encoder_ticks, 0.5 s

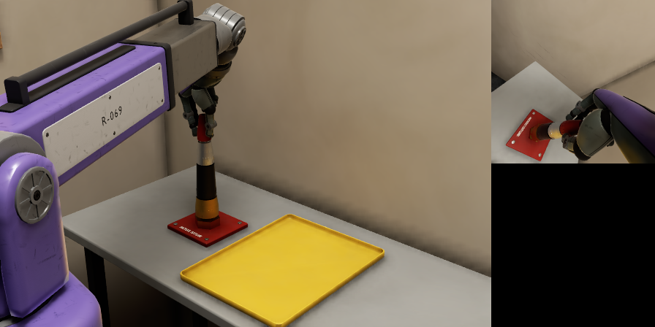R joints -29 93 145 23 -75 -67, 601 390 1018, 11 -14 -98, -1 99 -14, 20, tips 15 29 122, 24 64 123, 6 65 123, -8 29 69, -17 30 60. Torso joints 700. Base. Camera -110 -681 1483, 56 73 -39, 79 -61 -1
1714,3107,145,2315,1198,1291,20,15,29,122,24,64,123,6,65,123,-8,29,69,-17,30,60,700,0,0,2048

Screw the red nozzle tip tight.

1628,3108,117,1926,1299,2146,5,17,46,116,22,55,121,6,56,120,-8,29,64,-17,31,57,700,0,0,2048
